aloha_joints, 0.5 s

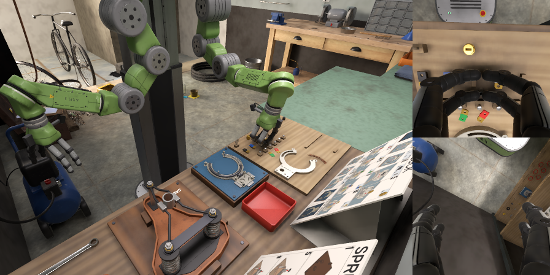R joints 92 -29 61 85 109 161 -13, 69 -525 845, 0 0 -100, 87 50 0, 126, tips 18 -74 147, 18 74 147, -18 74 147, -18 -74 147. L joints -12 -18 78 40 128 139 48, 457 114 819, -14 1 -99, 2 100 0, 1, tips 18 8 130, 18 -8 131, -18 -9 131, -18 9 131. Torso joints 674. Base. Camera 838 -564 1365, -59 57 -58, 69 72 1
[-0.203, -0.307, 1.360, 0.702, 2.236, 2.427, 0.835, 0.00, 0.018, 0.008, 0.130, 0.018, -0.008, 0.131, -0.018, -0.009, 0.131, -0.018, 0.009, 0.131, 1.605, -0.502, 1.064, 1.482, 1.897, 2.804, -0.231, 1.00, 0.018, -0.074, 0.147, 0.018, 0.074, 0.147, -0.018, 0.074, 0.147, -0.018, -0.074, 0.147, 0.674, 0.000, 0.000, 0.000]

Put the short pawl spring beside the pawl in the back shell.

[-0.238, -0.277, 1.403, 0.647, 2.197, 2.468, 0.755, 0.00, 0.018, 0.006, 0.129, 0.018, -0.004, 0.128, -0.018, -0.004, 0.128, -0.018, 0.004, 0.129, 1.605, -0.501, 1.063, 1.481, 1.897, 2.804, -0.230, 1.00, 0.018, -0.074, 0.147, 0.018, 0.074, 0.147, -0.018, 0.074, 0.147, -0.018, -0.074, 0.147, 0.674, 0.000, 0.000, 0.000]
